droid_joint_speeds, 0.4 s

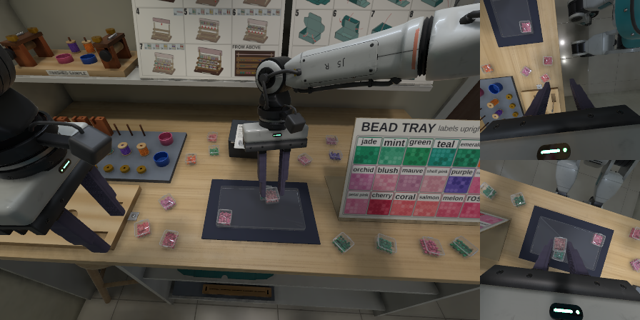R joints 110 10 -125 77 -48 79 44, 441 -74 72, -31 -4 -95, -11 99 -1, 34. L joints 121 61 -104 136 110 -89 -16, 300 220 163, 0 0 -100, -100 0 0, 51. Torso joints 272. Base. Camera 150 1 482, 69 1 -72, 1 -100 0

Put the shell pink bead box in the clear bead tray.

[0.00, 0.05, -0.03, 0.14, 0.01, -0.17, 0.29, 0.78, 0.00, 0.00, 0.00, 0.00, 0.00, 0.00, 0.00, 0.60, 0.000, 0.000, 0.000, 0.000]
